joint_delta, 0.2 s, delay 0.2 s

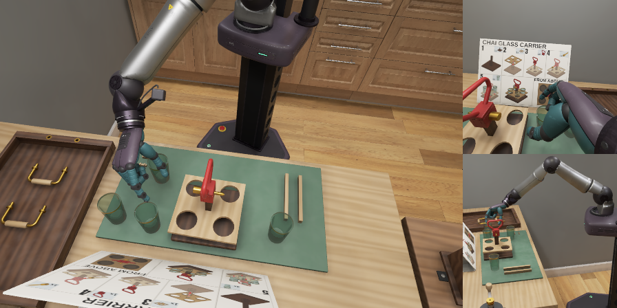R joints -8 59 -26 78 -75 -52 105, 724 76 160, 7 59 -81, 98 12 17, 45, tips 15 6 124, 15 87 125, 6 44 74, -10 40 66, -22 39 60. Torso joints 725. Camera 955 375 734, -55 -26 -79, -48 88 5

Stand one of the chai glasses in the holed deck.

R561566485398491574660501t500500500i500500500m500500500r500500500l500500499
